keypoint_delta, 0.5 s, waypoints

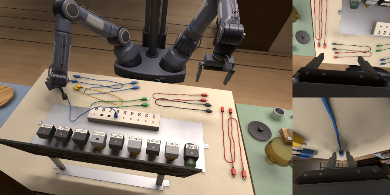R -489 777 768, -44 70 56, -79 0 -61, 31. L 302 564 599, 0 100 0, -99 0 15, 110. Base. Camera 797, 2 75 66, 100 -3 0

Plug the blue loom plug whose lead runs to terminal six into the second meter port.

R500499500476501481525501519 L500500500 B500500500
